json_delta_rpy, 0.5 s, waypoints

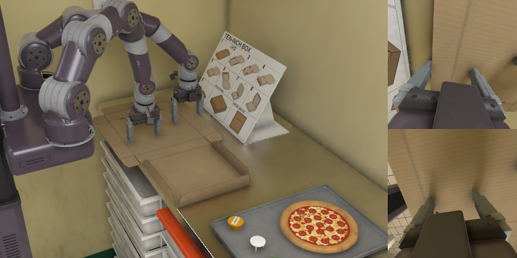R 361 67 907, 0 20 -98, 100 1 0, 94. L 558 122 908, -5 0 -100, -100 0 5, 94. Base. Camera -161 -1365 1788, 39 78 -49, 89 -45 0

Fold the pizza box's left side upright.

{"right": {"position": {"x": 2.7, "y": 0.8, "z": -9.4}, "rotation": {"roll": 0.2, "pitch": 0.0, "yaw": -0.6}}, "left": {"position": {"x": -30.6, "y": -0.3, "z": 31.9}, "rotation": {"roll": 0.0, "pitch": -0.9, "yaw": 0.2}}, "base": {"forward": 0.2, "left": 0.0, "turn_left": 0.0}}
